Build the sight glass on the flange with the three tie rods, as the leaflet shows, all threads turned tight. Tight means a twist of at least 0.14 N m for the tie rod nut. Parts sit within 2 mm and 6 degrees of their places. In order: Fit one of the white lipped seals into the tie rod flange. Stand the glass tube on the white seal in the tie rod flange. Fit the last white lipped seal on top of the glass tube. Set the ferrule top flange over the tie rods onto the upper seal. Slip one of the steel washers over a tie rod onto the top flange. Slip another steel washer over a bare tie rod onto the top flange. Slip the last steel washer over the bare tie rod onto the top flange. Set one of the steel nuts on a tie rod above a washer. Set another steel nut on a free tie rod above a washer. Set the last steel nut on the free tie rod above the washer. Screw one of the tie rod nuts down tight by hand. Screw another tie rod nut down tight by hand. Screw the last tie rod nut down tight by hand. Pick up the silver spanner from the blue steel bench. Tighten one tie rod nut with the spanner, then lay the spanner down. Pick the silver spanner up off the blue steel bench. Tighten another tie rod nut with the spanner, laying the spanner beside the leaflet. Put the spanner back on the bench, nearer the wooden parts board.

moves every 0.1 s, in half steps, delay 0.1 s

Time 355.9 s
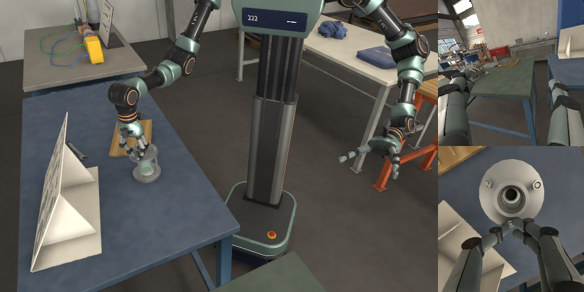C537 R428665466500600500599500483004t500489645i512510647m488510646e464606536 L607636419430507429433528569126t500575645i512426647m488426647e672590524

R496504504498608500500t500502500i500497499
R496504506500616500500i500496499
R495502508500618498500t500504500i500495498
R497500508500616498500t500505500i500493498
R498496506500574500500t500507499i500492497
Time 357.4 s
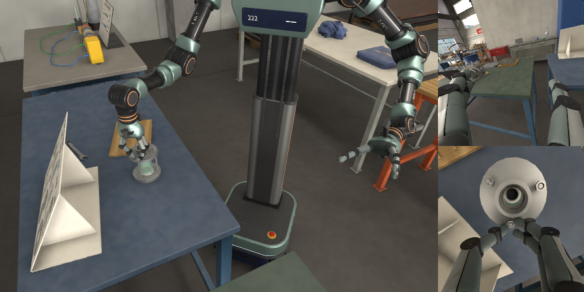C537 R428666466500600500598500482007t500487646i512512647m488510646e464606537 L607636419430507429433528569126t500575645i512426647m488426647e672590524

R496500506500612500500t500506499i500493497
R495500508500616500500t500508498i500492497
R497500508500614500500t500509497i500490496
R498496506500596498500t500509496i500489496
R500488504500538500500t500509495i500488495
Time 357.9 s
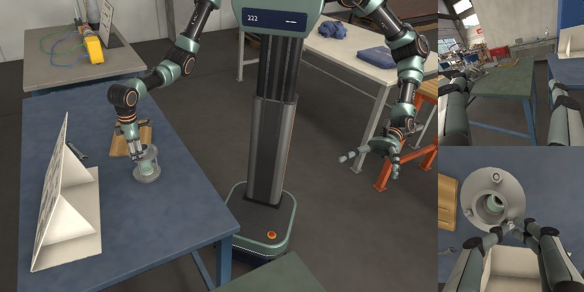C537 R426666467499600500541500409005t500489647i512511647m488510646e464606537 L607636419430507429433528569126t500575645i512426647m488426647e672590524

R502484500500480500500
R502488498498428500500
R502496498500398500500t500494502i500502501
R504496500500386500500t500490504i500505502
R504498500500388500500t500488504i500507502
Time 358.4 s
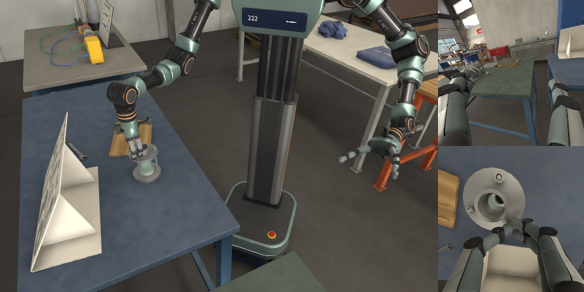C537 R427664466500600500555500416000t500494644i512508646m488510646e464606537 L607636419430507429433528569126t500575645i512426647m488426647e672590524

R504508500500400500500t500497501i500503501
R504514500500424500500t500503499i500499500
R500510502500498500500i500497499
R496502504500572500500t500504499
R496500506500608500500t500506498i500496498
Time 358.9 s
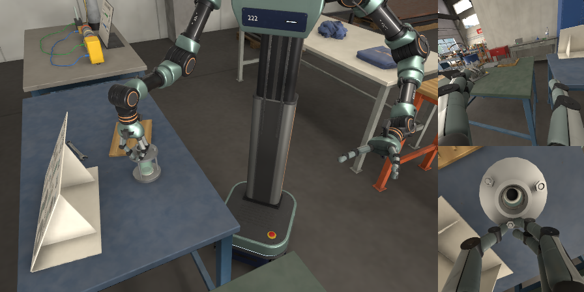C537 R428666466500600500598500478007t500486646i512512647m488510646e464606536 L607636419430507429433528569126t500575645i512426647m488426647e672590524

R496500506498612500500t500508497i500495497
R496498506498616500500t500510496i500493497
R497498508500612500500t500510496i500492497
R500492504500568500500t500511496i500490497
R500484500500506500500i500488496
